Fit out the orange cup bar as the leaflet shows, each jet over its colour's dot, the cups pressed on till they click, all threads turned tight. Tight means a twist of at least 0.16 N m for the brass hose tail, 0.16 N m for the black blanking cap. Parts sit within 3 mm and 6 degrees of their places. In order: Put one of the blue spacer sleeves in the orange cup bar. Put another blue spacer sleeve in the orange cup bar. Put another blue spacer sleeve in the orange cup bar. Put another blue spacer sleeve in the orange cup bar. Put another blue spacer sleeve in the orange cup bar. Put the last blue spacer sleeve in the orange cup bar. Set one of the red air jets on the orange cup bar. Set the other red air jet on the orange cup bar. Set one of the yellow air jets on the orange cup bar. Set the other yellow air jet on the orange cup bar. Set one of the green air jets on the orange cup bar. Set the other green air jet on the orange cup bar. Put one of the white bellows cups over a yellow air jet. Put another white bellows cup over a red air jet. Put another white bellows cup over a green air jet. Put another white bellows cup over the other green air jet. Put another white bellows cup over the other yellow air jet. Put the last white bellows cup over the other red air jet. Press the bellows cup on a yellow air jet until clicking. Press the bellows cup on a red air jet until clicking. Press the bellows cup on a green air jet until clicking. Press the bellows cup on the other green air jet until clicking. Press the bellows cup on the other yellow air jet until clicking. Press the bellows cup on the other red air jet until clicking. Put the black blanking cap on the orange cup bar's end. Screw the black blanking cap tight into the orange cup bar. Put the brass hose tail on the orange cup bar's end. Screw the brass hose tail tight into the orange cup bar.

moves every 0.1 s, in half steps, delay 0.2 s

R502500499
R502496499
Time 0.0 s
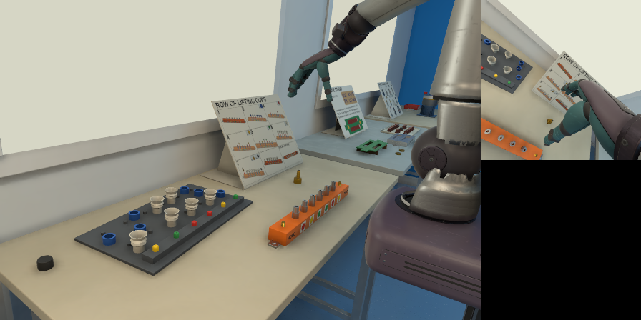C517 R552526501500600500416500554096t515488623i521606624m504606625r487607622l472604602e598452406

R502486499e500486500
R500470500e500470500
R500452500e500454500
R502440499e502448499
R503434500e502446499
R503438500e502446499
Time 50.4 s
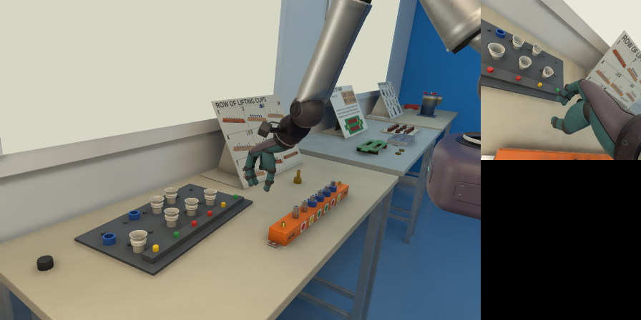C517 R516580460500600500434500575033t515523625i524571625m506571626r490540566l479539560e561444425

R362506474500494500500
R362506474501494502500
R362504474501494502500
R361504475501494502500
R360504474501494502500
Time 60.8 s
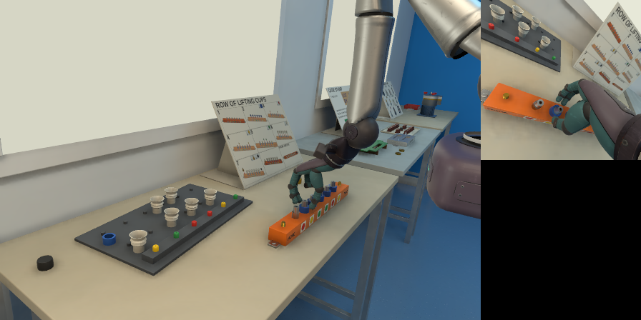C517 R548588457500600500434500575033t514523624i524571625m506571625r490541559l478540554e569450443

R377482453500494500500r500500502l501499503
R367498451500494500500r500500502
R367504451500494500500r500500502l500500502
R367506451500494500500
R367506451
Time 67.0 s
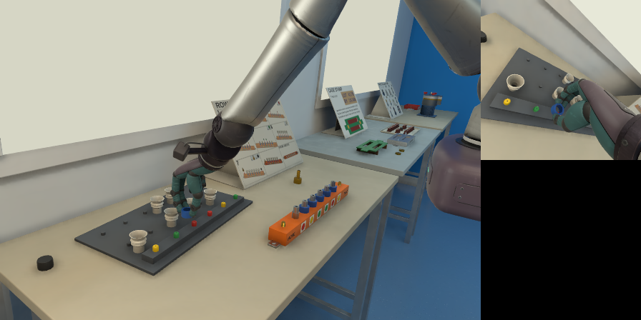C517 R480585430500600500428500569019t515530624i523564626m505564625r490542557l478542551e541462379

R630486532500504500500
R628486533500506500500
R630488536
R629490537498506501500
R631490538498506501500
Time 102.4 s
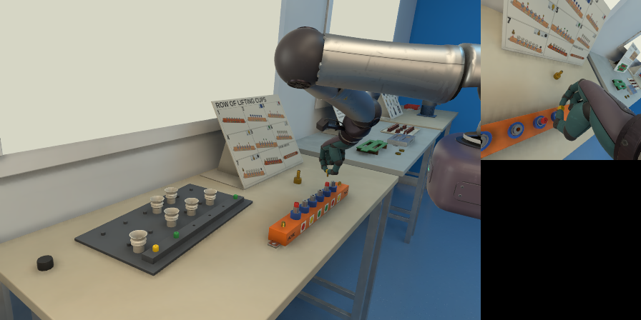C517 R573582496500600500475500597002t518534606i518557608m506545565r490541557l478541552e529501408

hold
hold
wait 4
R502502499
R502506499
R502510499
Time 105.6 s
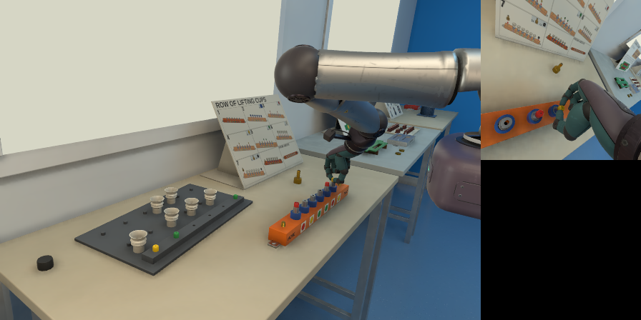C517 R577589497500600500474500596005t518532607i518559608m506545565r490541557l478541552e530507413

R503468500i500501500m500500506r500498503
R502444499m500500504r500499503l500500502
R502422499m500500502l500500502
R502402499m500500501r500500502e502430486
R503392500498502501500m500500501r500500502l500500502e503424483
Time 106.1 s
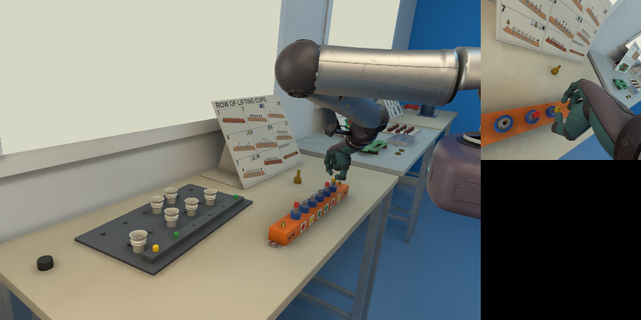C517 R577585497501600500473500596012t518528607i518566607m506544573r490539562l478540555e530504413

R503396500r500501502l501499503
R503404500
R503428500500502500500
R503448500
R502472499
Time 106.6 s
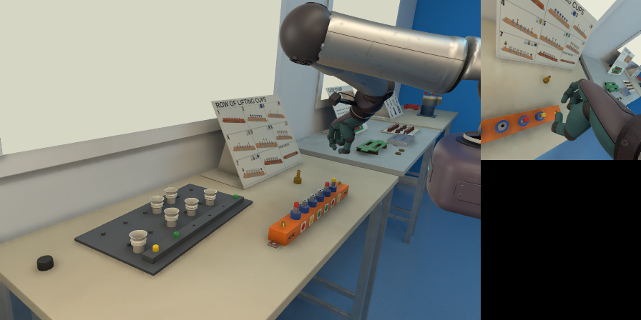C517 R577564497500600500474500596012t518528607i518566607m506544574r490540566l479539559e531489409

R502486499
hold
hold
hold
hold
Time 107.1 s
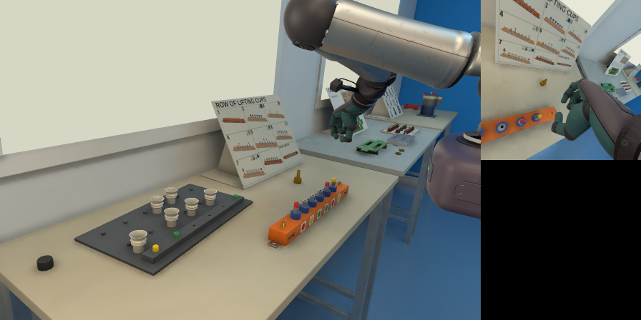C517 R577557497500600500474500597012t518528607i518566607m506544574r490540566l479539560e532484408

R501502502
R495508504
R487516509500502500500e502496499
R475526513500504500500e502490496
R461534518502504499500e504484495
R448542520502506499500e505478494
R433550519502506499500e506476495
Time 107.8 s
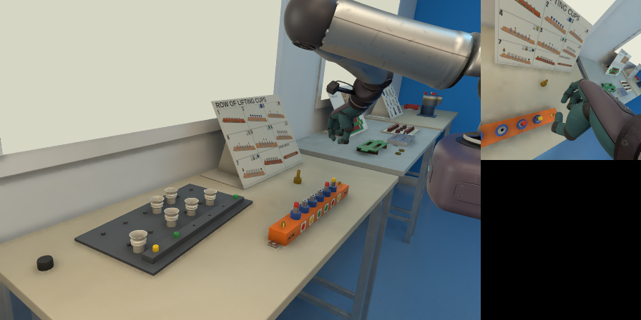C517 R575560499500600500475500597012t518528607i518566607m506544574r490540566l479539560e532484408

R416556517503508500500e508472494
R398560510504508502500e509468491
R378562502505508504500e510466490
R361560490506508505500e512464489
R345556474506508505500e512464489
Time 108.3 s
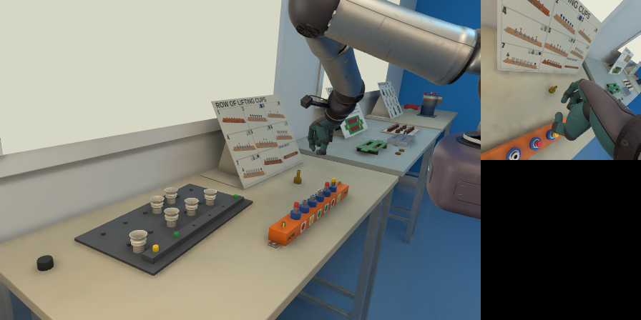C517 R560570503501600501480499598012t518528607i518566607m506544574r490540566l479539560e533478406

R333550454508508507500e513464491
R323542434508508507500
R318530410508508507500
R318516390505508506500
R324500371505510506500
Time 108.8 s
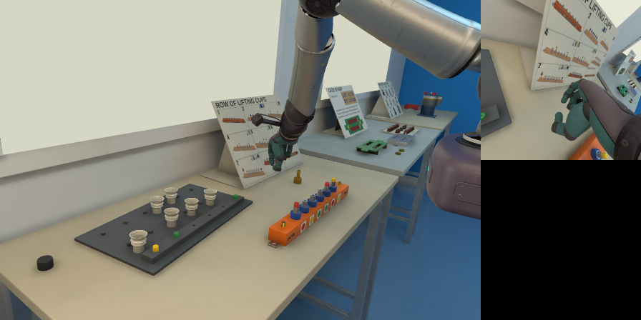C517 R527582497497600505486494599012t518528607i518566607m506544574r490540566l479539560e536471404

R334484356503510508500e513470491
R347468344503510508500e512474489
R364452337500510507500e513474491
R382442331496510505500e511478492
R402442329494506502500e509484491
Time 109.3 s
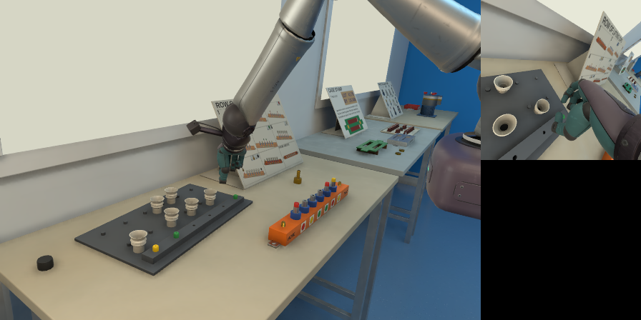C517 R490583470493599509493490599012t518528607i518566607m506544574r490540566l479539560e538464401

R422450329493498498500e504492492
R441466335492488493500e500500493
R457480346493480490500e496506491
R470494361492476489500e493512490
R480502378492476489500e491514491
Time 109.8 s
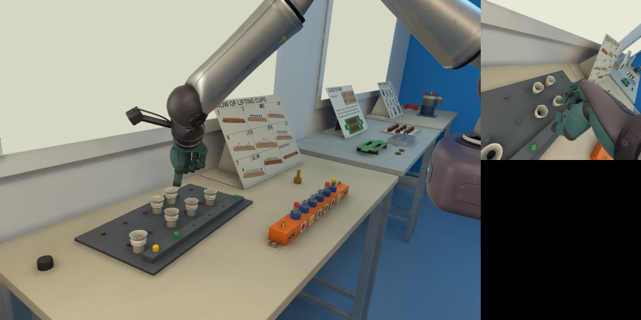C517 R469572434492600506495493600012t518528607i518566607m506544574r490540566l479539560e540461399

R488504402493478490500e491514494
R493504426495482494500e493512498
R497502452496488495500
R501500474
hold
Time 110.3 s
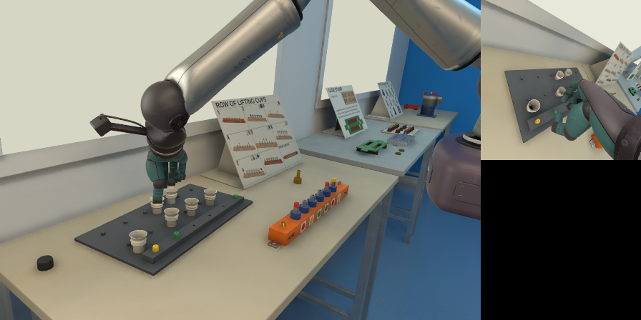C517 R464572409499600501478499598012t518528607i518566607m506544574r490540566l479539560e539463397

R502498499498498501500
hold
hold
R503498500
R503506500
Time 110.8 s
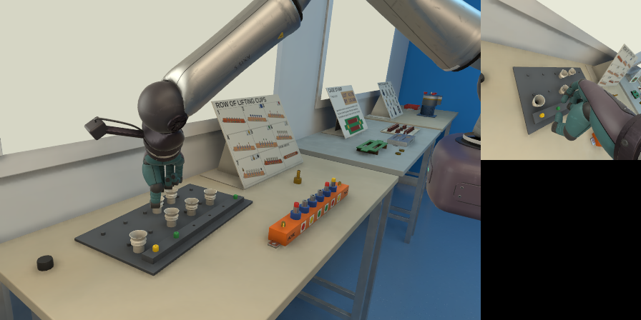C517 R464573406500600500475500597012t518528607i518566607m506544574r490540566l479539560e539463397

R504524502
R505548504
R507576502
R507588502501500502500
R506580501
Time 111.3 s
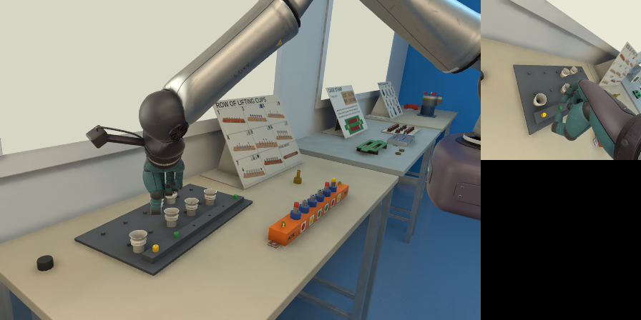C517 R464578406500600500475500597012t518528607i518566607m506544574r490540566l479539560e538465397

R504558502
hold
hold
hold
hold
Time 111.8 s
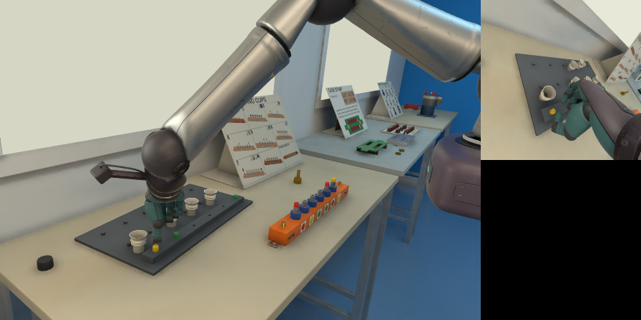C517 R464591406500600500475500597012t518528607i518566607m506544574r490540566l479539560e533475396

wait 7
R504512502
R504528502
R504544499e489534488
R504548499
R503536500
R503522500t500505500i501495501
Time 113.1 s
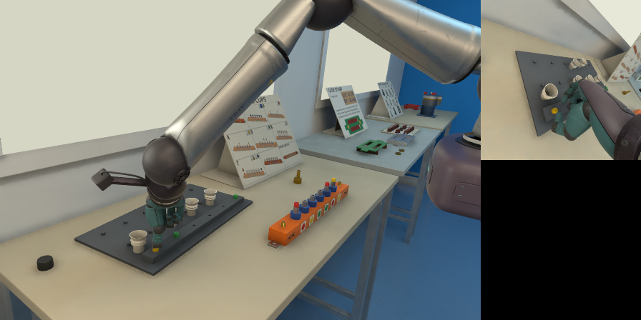C517 R465595406500600500475500597012t518528607i518566607m506544574r490540566l479539560e532478396

hold
Ri501495500
Ri500495500
Rt500501500i500495500
Rt500502500i500497500
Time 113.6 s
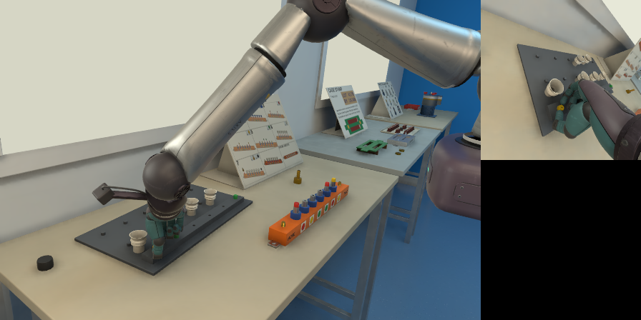C517 R465600406500600500475499597005t518532607i519561608m506544574r490540566l479539560e531482394

Rt500499499i500499499
Rt500502498i500497498m500500498r500500498l500500498
Rm500500497r500500497
Rt500504498i500496498m500500497l501500497
Rm500500497r500500497
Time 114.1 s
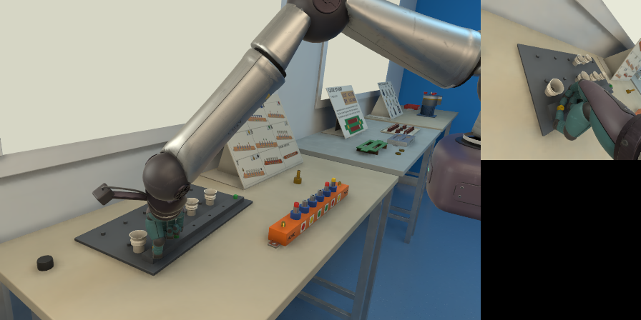C517 R465600406500600500475500597003t518533606i518558608m506544574r490540566l479539559e531482394

R501496502m500500497r500500497l501501498
R503494500i501496499m500500497r500500497l500500498
R504482502m500500497r500500497l500500498
R504468502
R518454511500496500500m500500497r500501498l500501498
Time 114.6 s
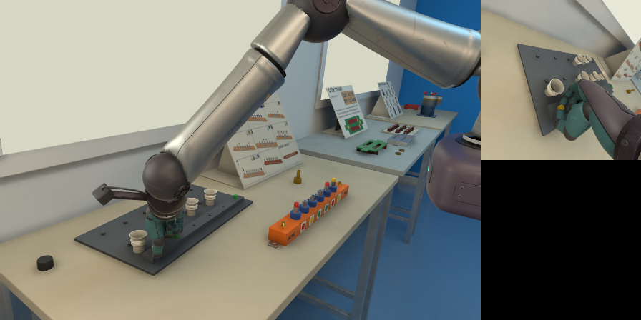C517 R465600406500600500475500597001t518534606i518557608m506544569r490540561l479540555e531482395

R547448527500492500500
R577452548500486500500
R599462561500484500500t500502499i500496498m500501499r499501499l500501499e541410519
R610474566500484500500e542418514
R617482568499484498500e540428511
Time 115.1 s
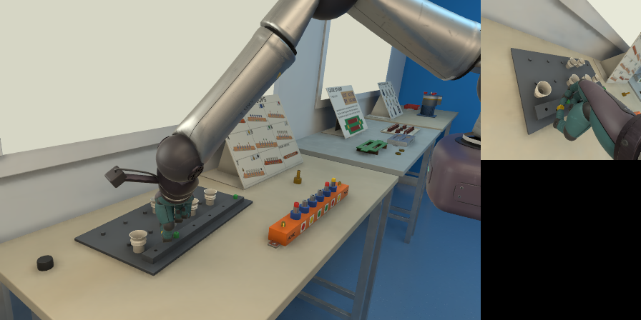C517 R470592410500600501471499596001t518534606i519557608m506544565r491541558l479541553e535471397

R618484570499482498500
R619484572499482498500
R619486572500482500500
R618486570500484500500
R618486570500484500500
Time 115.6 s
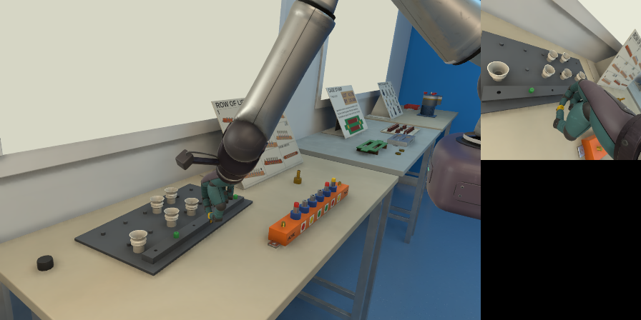C517 R496587426500600500458500591002t518534606i518557608m506545564r490541557l478541552e545453400

R618486570499484498500
R618486570499482498500
R617488568500482500500
R617488568500480500500
R617486568500482500500
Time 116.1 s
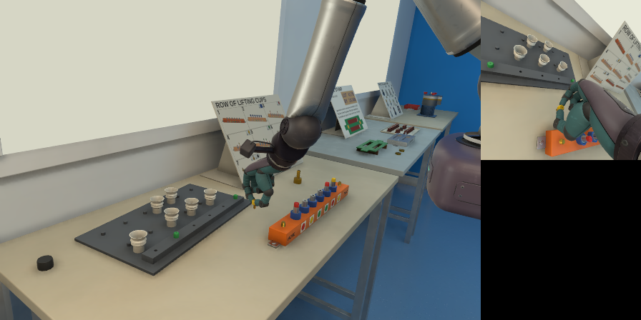C517 R520584441500600500448500585002t518534606i518557608m506545564r490541557l478541552e554446414

R613488566498482501500
R605490562498484501500
R587498548498486501500
R561508532
R535512517500494500500
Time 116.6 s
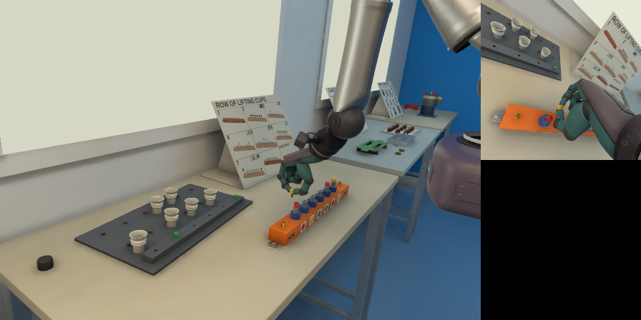C517 R541582454500600500438500579002t518534606i518557608m506545564r490541557l478541552e566443432

hold
Ri501495497r500501500
R503500500
hold
hold
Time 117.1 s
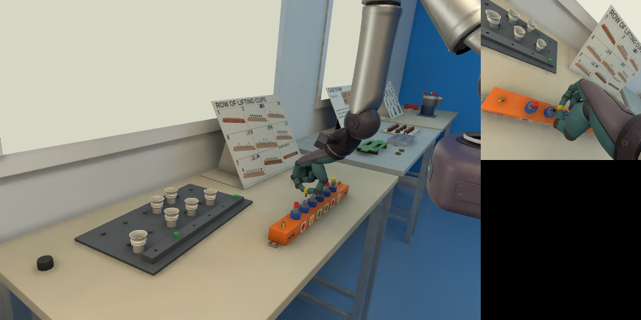C517 R549584458500600499435500576002t518534606i518557608m506545564r490542557l478541552e572445440

hold
hold
hold
hold
R500500500
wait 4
R502502499
R500506497
R500508497
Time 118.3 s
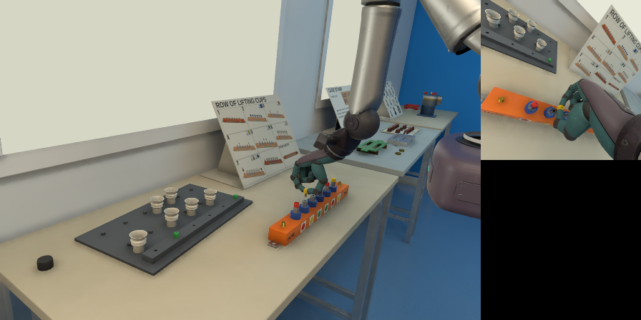C517 R549584458500600500435500576002t518534606i518557608m506545564r490542558l478541552e572445440

R500510497
R502510499
R502508499
R503506500
Rt500501500
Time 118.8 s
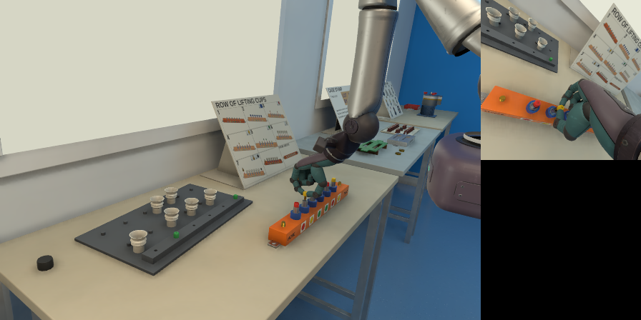C517 R548586458500600500435500576002t518534606i518557608m506545564r490542558l478541552e570447441

R504504499
R502504499
R502508499
R502510499
R502512499
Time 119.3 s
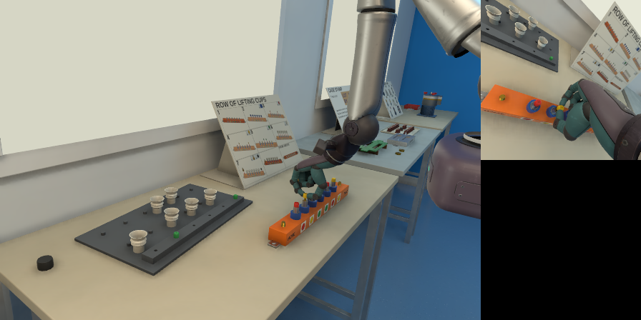C517 R549587458500600500435500576002t518534607i519557608m506545564r490542558l478541552e570448442

R502510499
hold
hold
hold
Rt501502499i501496498
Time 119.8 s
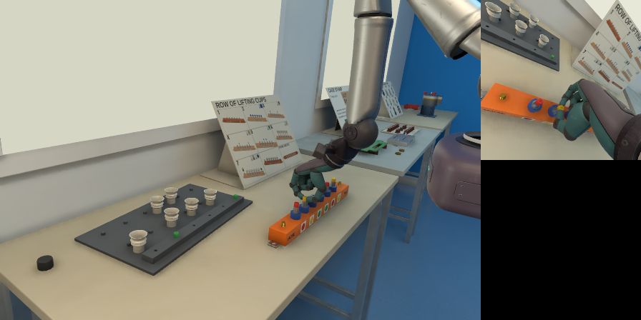C517 R548589458500600500435500576002t518534607i519557608m506545564r490542558l478541552e569450443

Rt500501500i500498499
R503498500501498502500t500499500i500501500
Rt500497500i500503500
R503498500500498500500t500495501i500505500
R502494499500498500500t500493501i499508500m500499503r500500502l500499502
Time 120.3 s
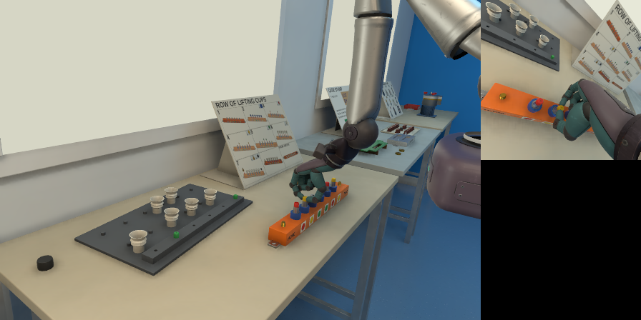C517 R548589458500600500434500576004t518533607i518558608m506545564r490542558l478541552e569450443

R500480500t500497500i499506500m500499506r500500504l500499504
R495466504500502500500t500500499m500500506r500499503
R473458514500508500500m500500506r500500502l500500503
R446460527500516500500m500500504r500500502
R415476540500522500500m500499503r500500502l500500502
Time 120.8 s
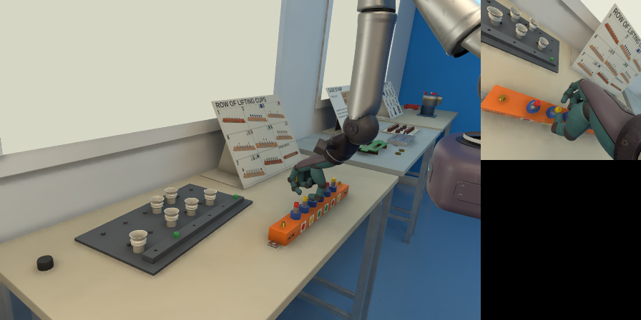C517 R548586458500600500434500575012t518528607i518566608m506544570r490542561l478540556e570448442

R397496545500524500500r500500502
R389512548500526500500r500500502
R389522551500526500500
R390526553500526500500l501499501
R392528552501524502500r500499501
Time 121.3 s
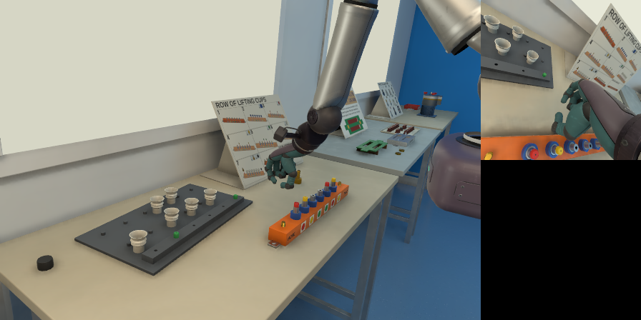C517 R529584467500600499447500585011t518528607i518566608m506543574r490542564l478540558e563446431

R398528547503524500500
R409526542503520500500r500499501
R431522528501514502500l500500501
R456520517501508502500
R481514509
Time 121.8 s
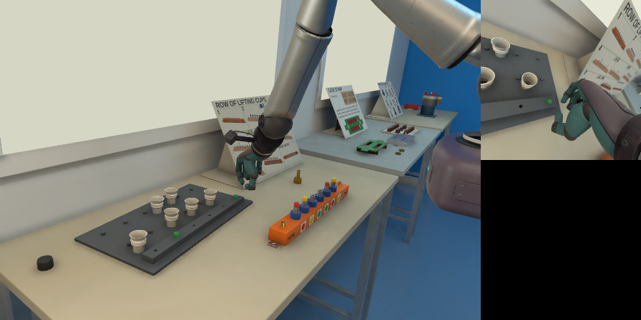C517 R508590477500600500462501593011t518528607i518566608m506543574r490541565l479539559e542461413

R496508505
hold
hold
hold
hold
hold
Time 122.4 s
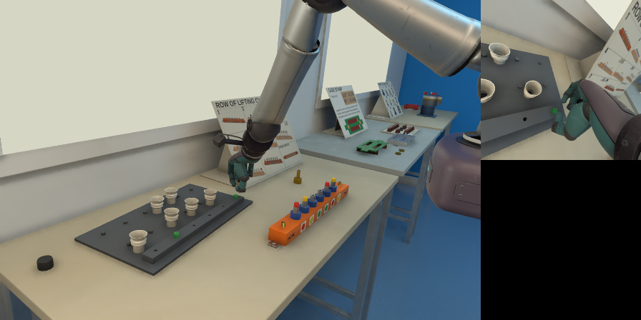C517 R504592479500600500465500594011t518528607i518566608m506543574r490540566l478539560e537469406

hold
hold
R504498502
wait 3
R503512500
R503524500
R504536502
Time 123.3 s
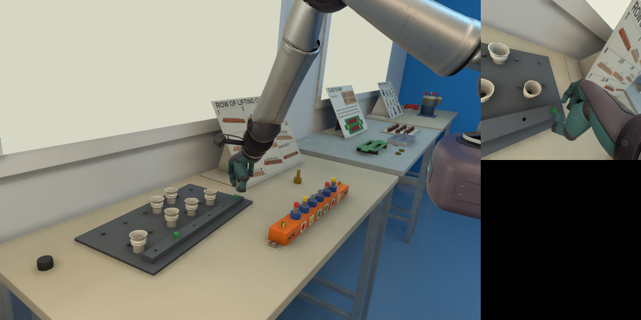C517 R504592479500600500465500594011t518528607i518566608m506543574r490540566l478539560e537469407

R504538502
R504530502
R504518499t500505500i501495500
R503506500
R503502500i501495500
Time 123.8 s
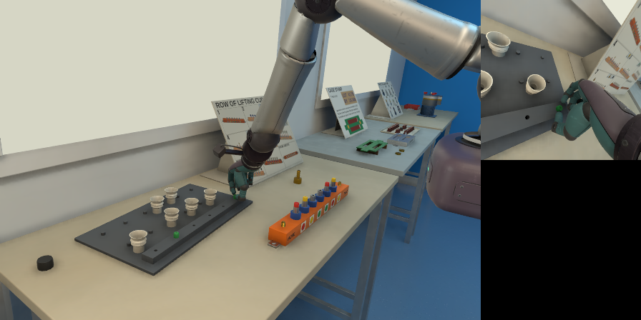C517 R504599479500600500465500594011t518528607i518566608m506543574r490540566l478539560e536473410

R503500500500498500500i500495500
Rt500501500i500495500
Rt500502500i500495500
Rt500499499i500499499
Rt500502498i500498498m500500498r500500498l501500498
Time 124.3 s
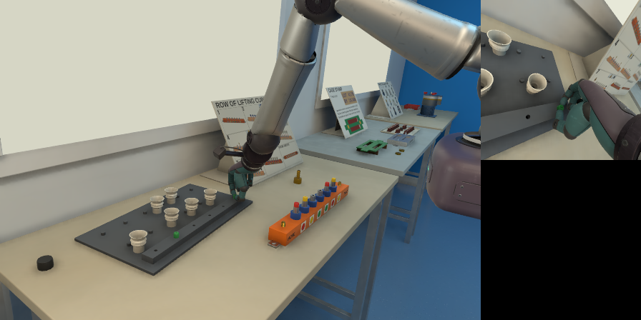C517 R504600479500600500464500593002t518533607i518558608m506543574r490540566l478539560e536473412

Rm500500497r500500497
Rt500504499i500497499m500500497l501500497
Rt500503499m500500497r500500497
R503496500i501496499m500500497r500500497l501500498
R503494500t501504499m500500497l500500498
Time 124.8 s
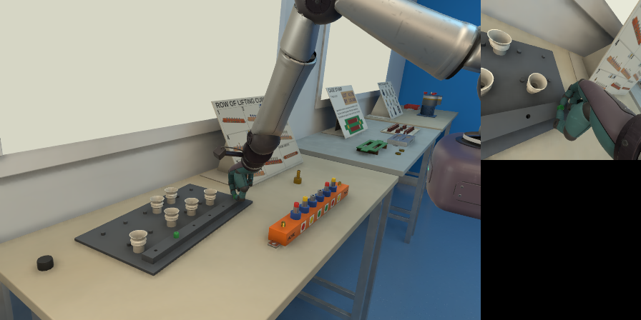C517 R504600479500600500464500593002t518534606i518557607m507543571r490540563l479539557e536473412

R503482500i501496498m500500497r500500497l500500498
R506466501
R526450501m500501498r500501498l500501498
R563444501500496500500
R600448501500494500500
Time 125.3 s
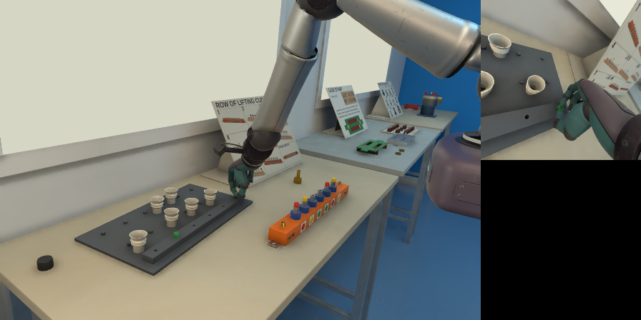C517 R504597479500600500464500593001t518534606i519557608m507543566r490540559l479539554e536472411

R626458500500492500500m500500499r500501499l500501499e613406625
R636466497500490500500e621422622
R642472495498490501500e621438608
R642474495498490501500e618450590
R644476494498490501500
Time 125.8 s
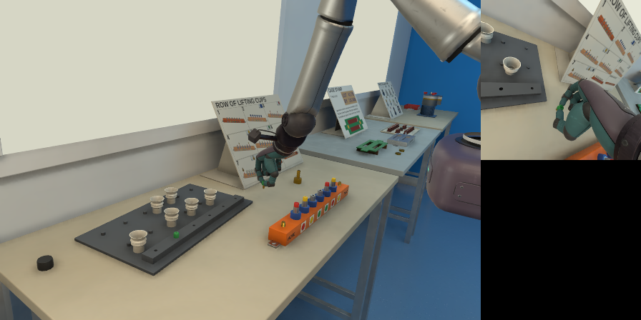C517 R526588479500600500460500592002t518534606i519557608m507544565r490542558l478541553e554454428

R640478495498490501500
R635480495500490500500
R614490496
R579502497500496500500
R545510497
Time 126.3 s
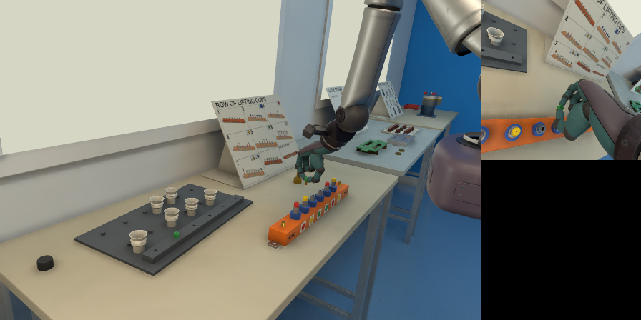C517 R556583478500600500453500588002t518534606i519557608m507544565r490542558l478541552e578445445

R520510497
hold
hold
hold
hold
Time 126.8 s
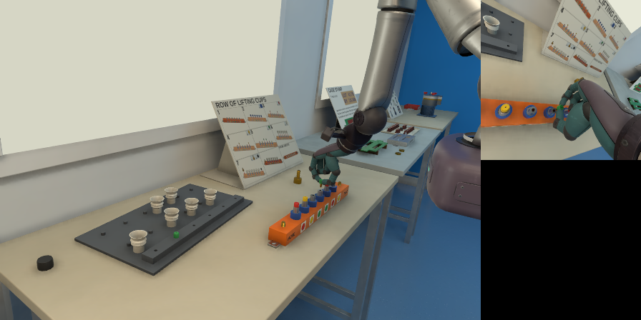C517 R563584478500600500452500588002t518534606i519557608m507544565r490542558l478541552e585445450

hold
hold
hold
hold
R500500497
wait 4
R499502498
R498504497
R499508498
R500510497
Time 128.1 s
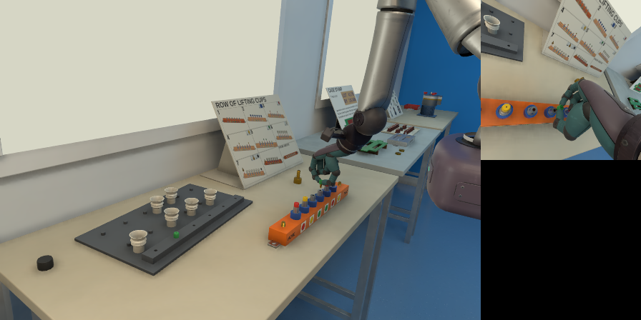C517 R563585478500600500452500588002t518534606i519557608m507544565r490542558l478541552e585445450

R502510499
R502508499
hold
R502504499
R502504499
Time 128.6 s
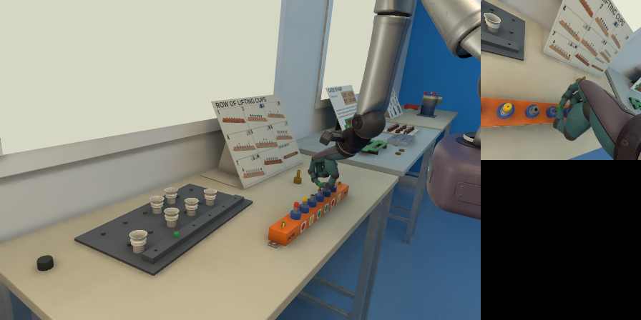C517 R563587478500600500452500588002t518534606i519557608m507544565r490542558l478541552e584447451

R502506499
R502498499
hold
hold
hold
hold
